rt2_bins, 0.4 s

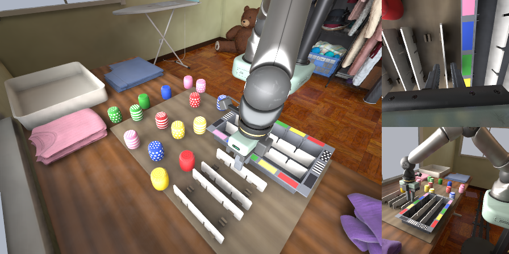R 580 282 66, 0 0 -100, -100 0 0, 22. Camera 862 387 450, -49 -53 -69, -73 69 -1

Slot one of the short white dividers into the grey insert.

0 128 126 111 128 128 128 204
